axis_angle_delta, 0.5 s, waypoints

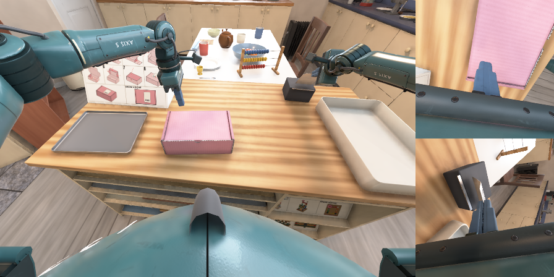R 739 -450 973, 80 -16 -58, 57 -11 81, 0. L 579 96 944, -2 -13 -99, -100 -1 2, 0. Base. Head 0 48. Camera 108 0 1272, 67 0 -74, 0 -100 0

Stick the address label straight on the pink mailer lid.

right position: -1.3 2.4 0.7; rotation: 0.08 0.23 0.97 0.5
left position: 0.0 0.0 0.0; gripper: 0.0
base: 0.0 0.0 0.0
